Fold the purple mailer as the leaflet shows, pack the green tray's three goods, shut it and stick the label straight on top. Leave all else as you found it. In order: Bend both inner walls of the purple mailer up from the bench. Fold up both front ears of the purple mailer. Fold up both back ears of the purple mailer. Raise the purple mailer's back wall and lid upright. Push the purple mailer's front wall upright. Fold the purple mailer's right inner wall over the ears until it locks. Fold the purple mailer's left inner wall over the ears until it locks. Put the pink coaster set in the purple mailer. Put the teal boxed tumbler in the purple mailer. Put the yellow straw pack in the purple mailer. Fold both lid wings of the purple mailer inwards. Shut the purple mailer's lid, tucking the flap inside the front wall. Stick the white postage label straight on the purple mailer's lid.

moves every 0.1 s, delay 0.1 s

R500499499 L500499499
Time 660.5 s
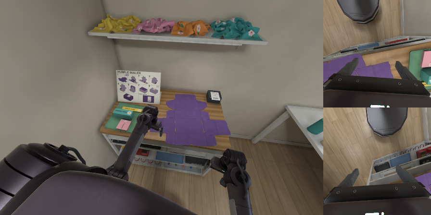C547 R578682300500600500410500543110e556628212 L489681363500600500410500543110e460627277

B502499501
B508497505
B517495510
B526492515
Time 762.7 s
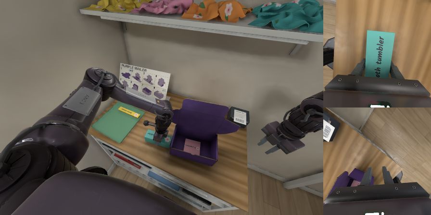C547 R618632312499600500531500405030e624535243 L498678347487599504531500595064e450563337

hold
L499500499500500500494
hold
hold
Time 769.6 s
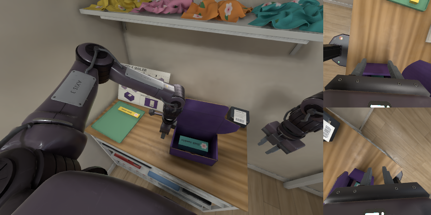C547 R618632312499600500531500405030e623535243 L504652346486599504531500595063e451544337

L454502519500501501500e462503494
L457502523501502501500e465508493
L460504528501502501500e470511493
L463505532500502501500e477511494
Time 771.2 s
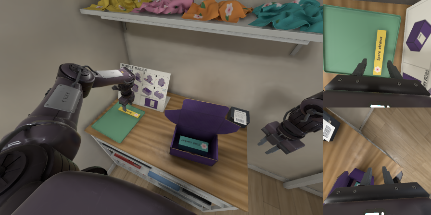C547 R618631312500600500531500405030e624535242 L440664406485599507543500590060e438560335

hold
hold
hold
hold
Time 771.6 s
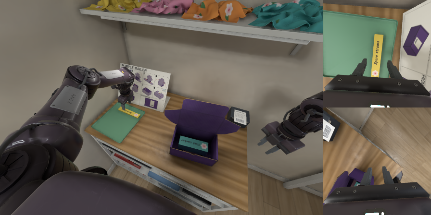C547 R618631312500600500531500405030e624535242 L439664407484598508544500590060e437560335

L501499498
L502499497
hold
hold
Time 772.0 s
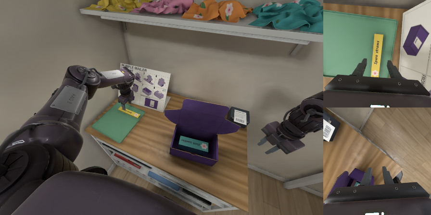C547 R618632312500600500531500405030e624535242 L440664407484598508544500590060e437560335

L500512496500501500496e508517500
L499525496
L498530496
L500527498500501499500
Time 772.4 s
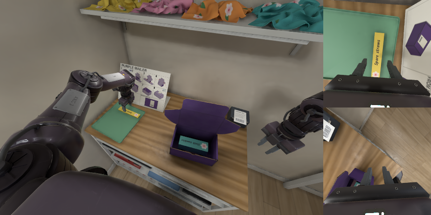C547 R618631312500600500531500405030e624535243 L439669406484598507545500590060e439565335

L500523497
L500516497501500500496
L500508497
hold
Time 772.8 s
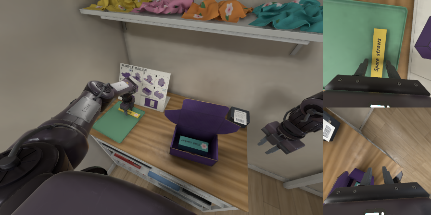C547 R618631312500600500531500405030e624535242 L439681406485599508545500589052e446575334

hold
L500498497500500500496
hold
L500498497500500500496
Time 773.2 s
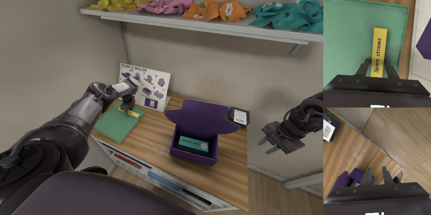C547 R618631312500600500531500405030e624535242 L440681406485599508545500589048e447575334

hold
L500498496500500500496
hold
L499498497500500500496
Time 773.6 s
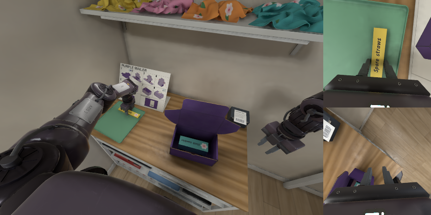C547 R618631312500600500531500405030e624535242 L440681406485599508545500589040e447575334

hold
L500499497500500500496
hold
L500498496501500500496
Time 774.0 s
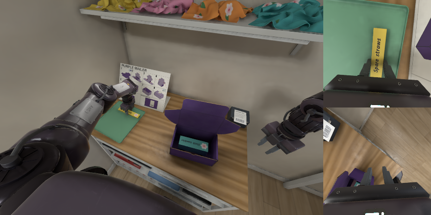C547 R618631312500600500531500405030e624535242 L439681406485599507545500589035e447576334

hold
L499498497500500500496
hold
hold
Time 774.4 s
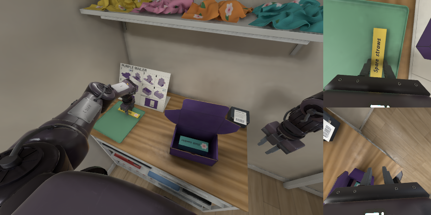C547 R618631312500600500531500405030e624535242 L440681406485599508545500589034e447575334

hold
hold
L499498496
L499498495
